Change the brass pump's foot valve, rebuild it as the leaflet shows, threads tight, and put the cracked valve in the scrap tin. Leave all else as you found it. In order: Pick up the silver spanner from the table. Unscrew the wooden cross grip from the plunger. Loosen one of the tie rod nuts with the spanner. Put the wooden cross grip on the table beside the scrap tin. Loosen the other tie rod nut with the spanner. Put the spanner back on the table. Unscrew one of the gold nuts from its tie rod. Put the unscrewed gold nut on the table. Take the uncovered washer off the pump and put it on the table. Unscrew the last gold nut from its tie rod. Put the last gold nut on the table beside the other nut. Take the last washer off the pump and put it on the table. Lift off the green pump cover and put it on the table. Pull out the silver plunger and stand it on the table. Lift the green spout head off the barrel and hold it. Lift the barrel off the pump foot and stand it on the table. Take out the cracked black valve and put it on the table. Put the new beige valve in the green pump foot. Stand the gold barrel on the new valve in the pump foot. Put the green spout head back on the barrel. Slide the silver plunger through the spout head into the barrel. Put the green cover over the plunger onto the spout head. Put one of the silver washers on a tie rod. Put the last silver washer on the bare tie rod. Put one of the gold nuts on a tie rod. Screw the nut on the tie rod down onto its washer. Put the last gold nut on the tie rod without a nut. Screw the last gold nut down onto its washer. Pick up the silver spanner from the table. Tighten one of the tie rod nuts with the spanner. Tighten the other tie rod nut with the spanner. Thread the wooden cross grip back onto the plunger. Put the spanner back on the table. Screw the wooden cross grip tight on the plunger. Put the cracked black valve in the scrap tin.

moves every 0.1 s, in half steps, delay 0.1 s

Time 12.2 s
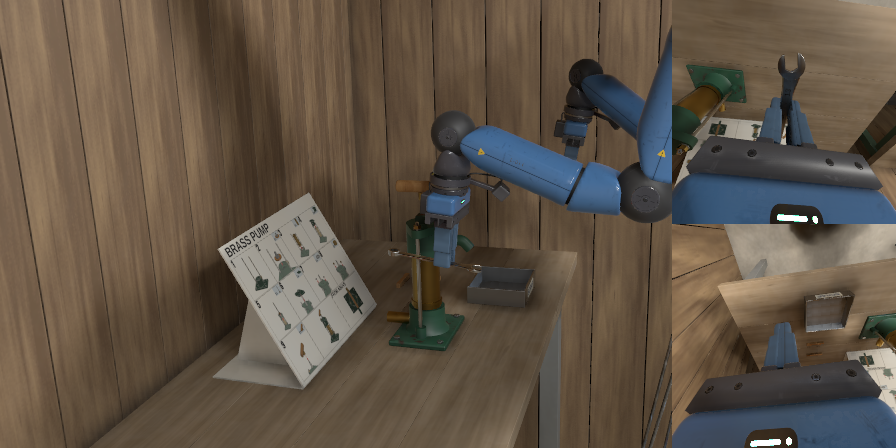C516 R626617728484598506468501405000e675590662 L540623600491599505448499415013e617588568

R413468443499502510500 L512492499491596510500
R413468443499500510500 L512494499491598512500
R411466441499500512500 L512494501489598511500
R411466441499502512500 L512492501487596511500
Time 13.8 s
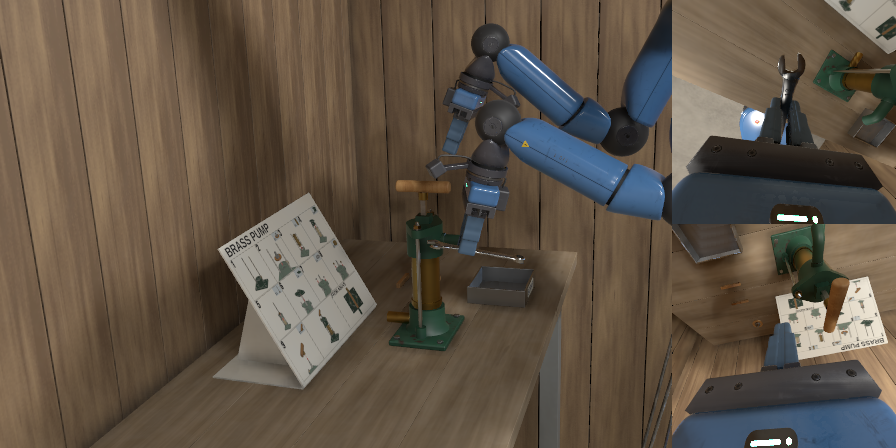C516 R551589677464593507465494407000e636581665 L549618600477597511510491599013e631590563

R458500470
R477516483
R492522494
R500520498
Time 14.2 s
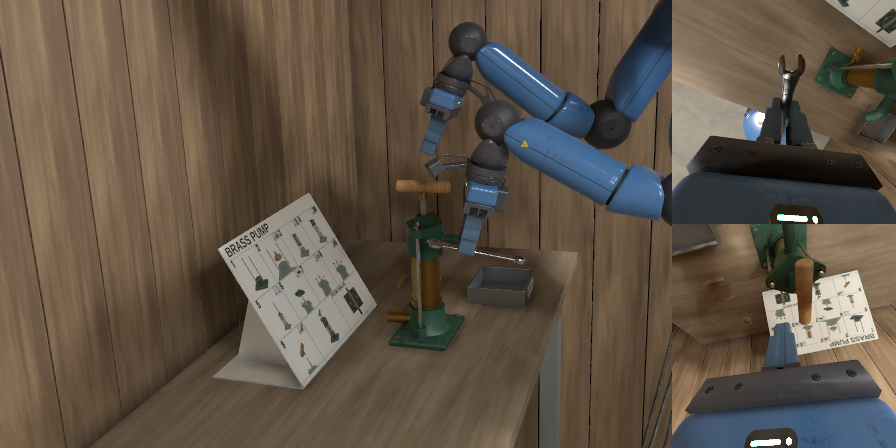C516 R540588669464593507464493407000e629577663 L549618600477597511513492599013e631590563

R502514500
L500500500
hold
hold
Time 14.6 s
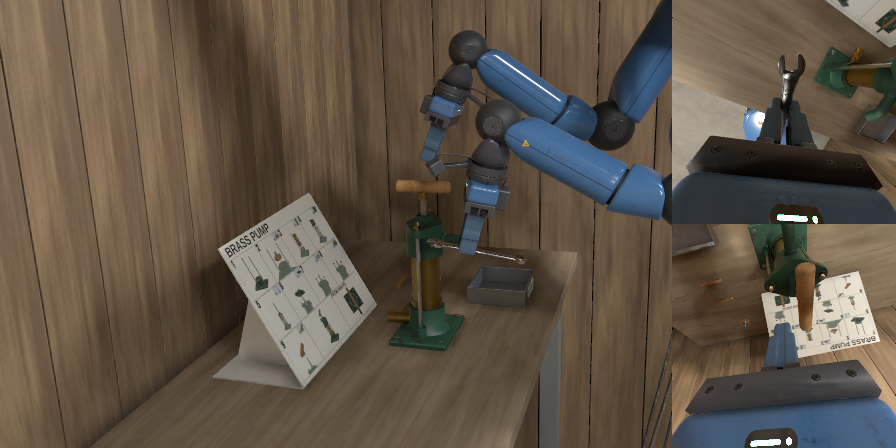C516 R540591669463593506465492407000e630578662 L549618600477597511513492599013e631590563

hold
R500512502
R500528504
R500542504
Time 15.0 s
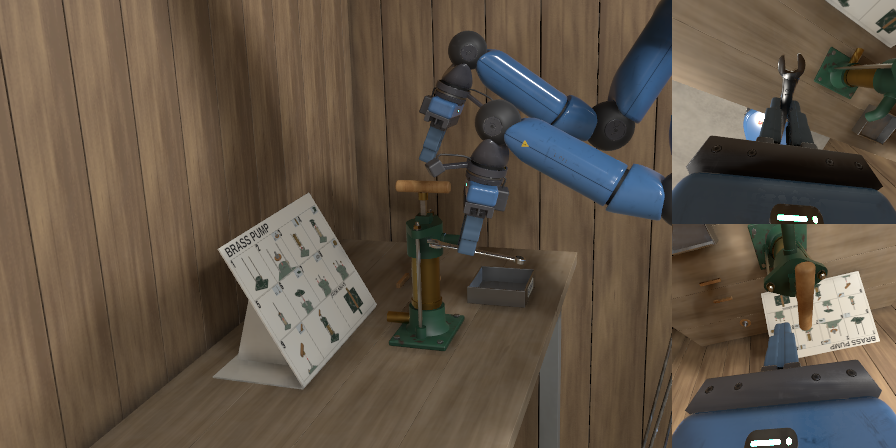C516 R540593669463593506465492407000e631578662 L549618600477597511513492599013e631590563

R500550502
R500544500
R498530500500500502500
R486514503
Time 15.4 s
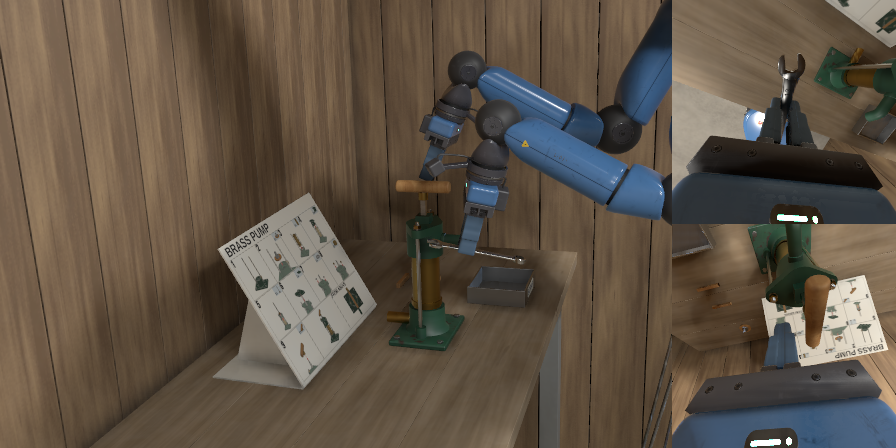C516 R540602670463593506465492407000e634580662 L549618600477597511513492599013e631590563

R472504504
R464498500
R462498494
R465498488
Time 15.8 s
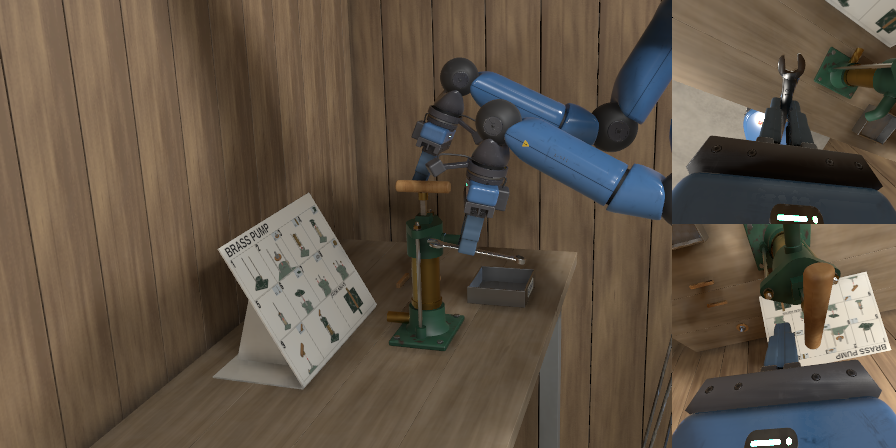C516 R535604670463593506465492407000e631578663 L549618600477597511513492599013e631590563

R469498480
R473498474
R480498467
R487498441
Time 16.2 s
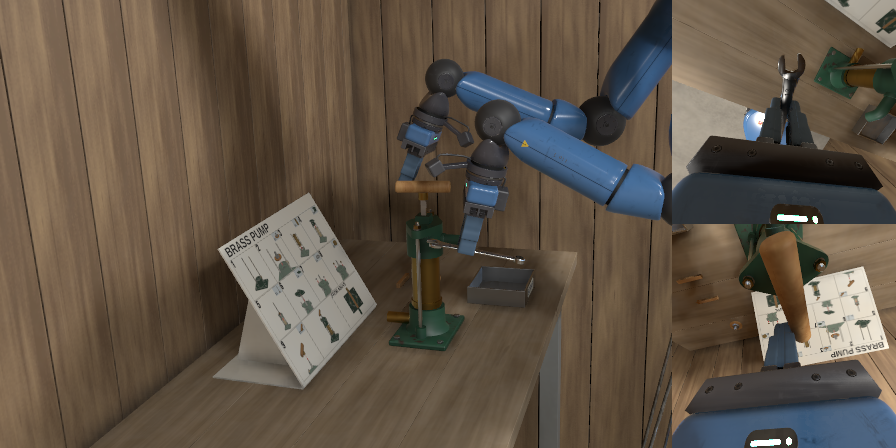C516 R528604667463593507464493407000e625575661 L549618600477597511513492599013e631590563

R499498416
R531500416
R561500439
R581500480
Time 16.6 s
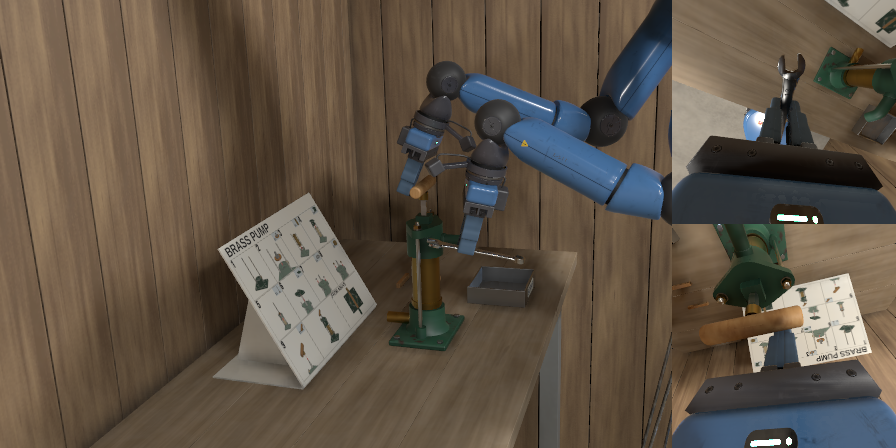C516 R527604655462592506465492407000e626575656 L549618601477597511513492599013e631590563

R585498521
R565500558
R536502578
R493502584
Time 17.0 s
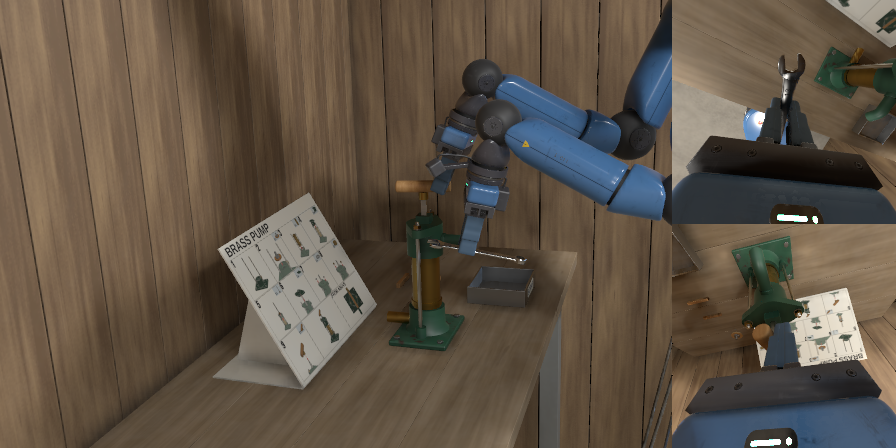C516 R545604654462592506465492407000e639582657 L550618600477597511513492599013e631590563

R456502572
R430500542
R417498509
R425496472
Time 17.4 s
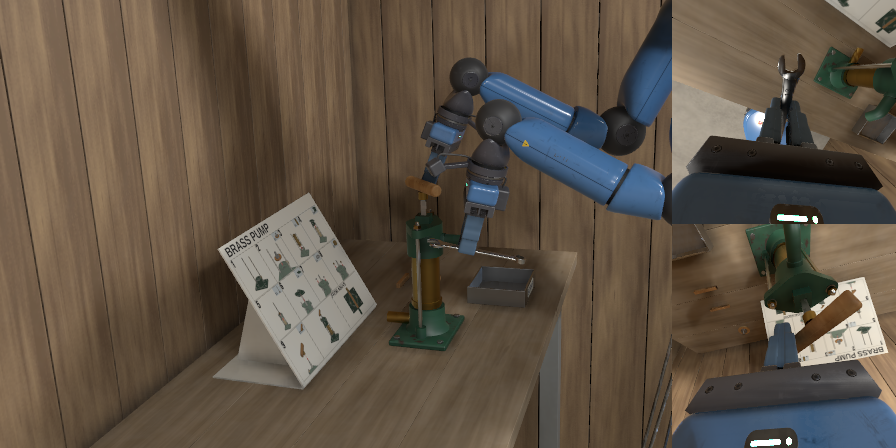C516 R538604669463593506465492407000e634580662 L549618600477597511513492599013e631590563

R445498441
R480498421
R515496417
R550498435
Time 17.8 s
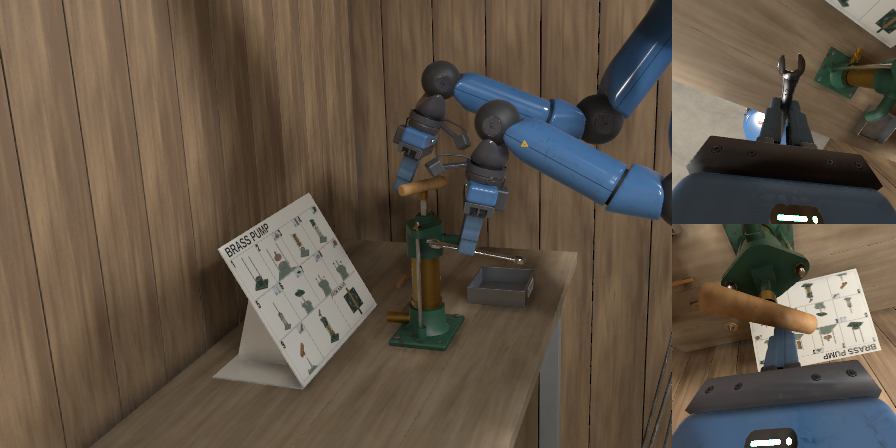C516 R526604659463593506465492407000e624574658 L549618600477597511513492599013e631590563

R574500462
R582500501
R576500536
R548502569
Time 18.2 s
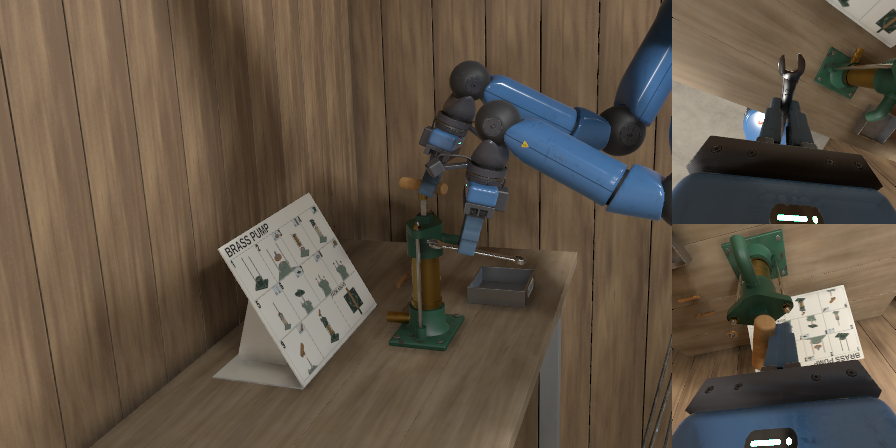C516 R539604650462592507465492407000e635580655 L549618600477597511513492599013e631590563

R515502583
R476502579
R443500561
R422498528
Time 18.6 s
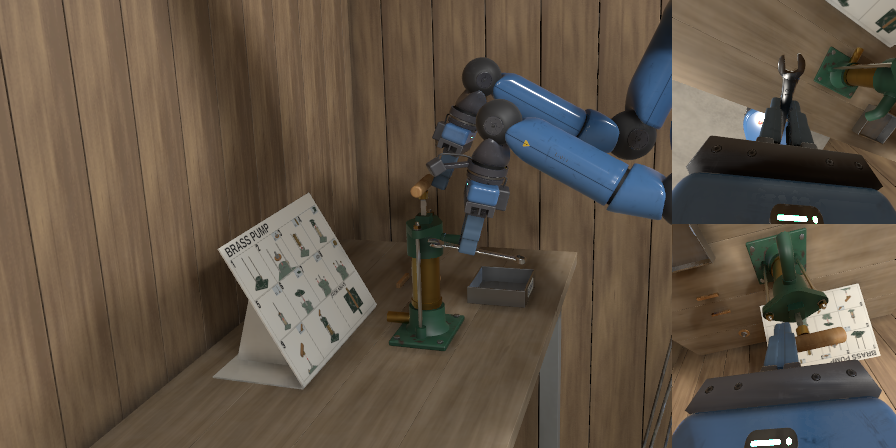C516 R544604665462592506465492407000e639582661 L550618600477597511513492599013e631590563

R418498491
R434498454
R460498428
R497496416
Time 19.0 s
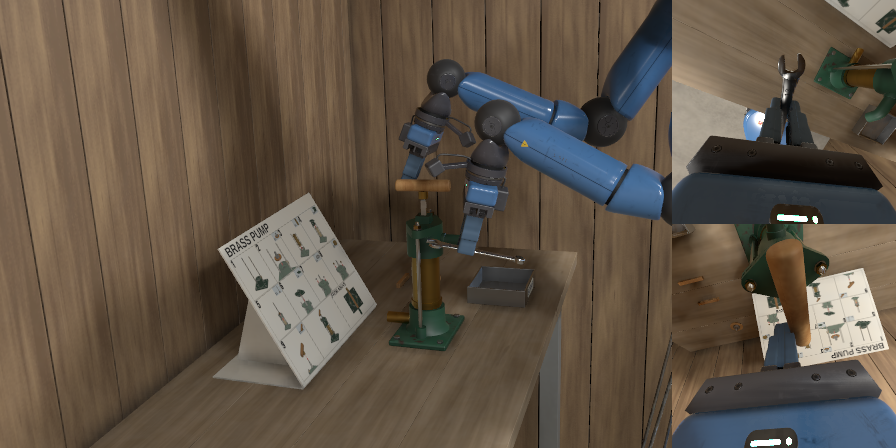C516 R528604665463593506465492407000e625575661 L549618600477597511513492599013e631590563

R532498422
R565500448
R583500479
R581502521
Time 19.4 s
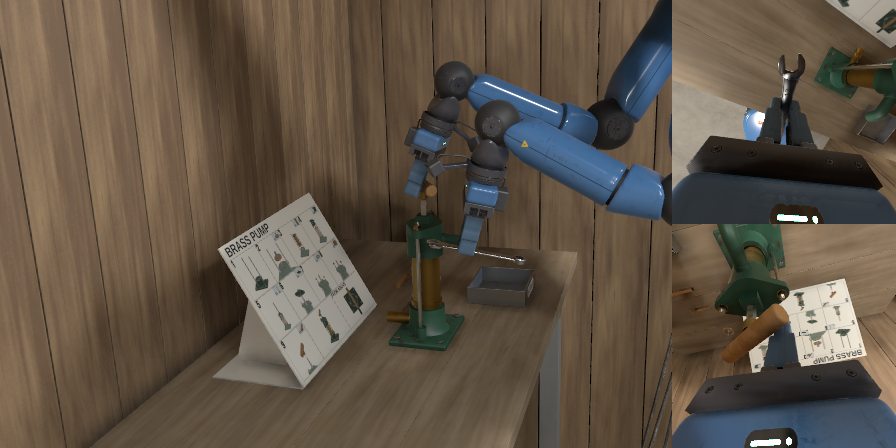C516 R532604650462592507465492407000e629577655 L549618600477597511513492599013e631590563

R565502554
R532502576
R497502584
R458500572
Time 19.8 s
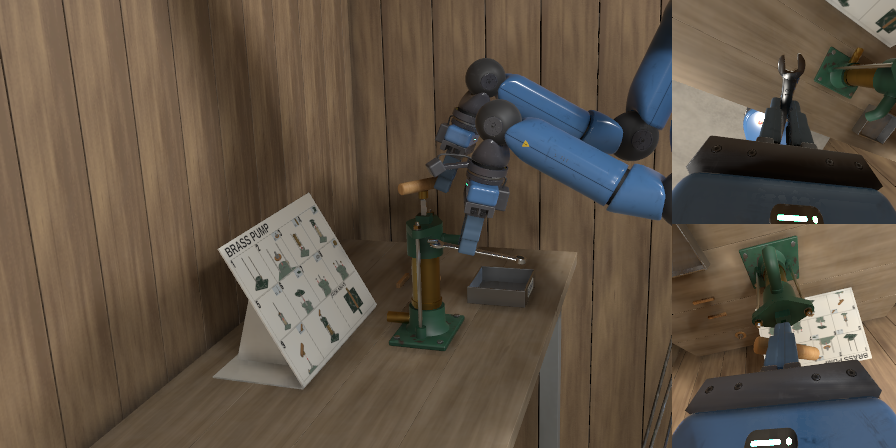C516 R546604659462592506465492407000e640583659 L549618600477597511513492599013e631590563

R431500546
R419498510
R423498472
R445498439
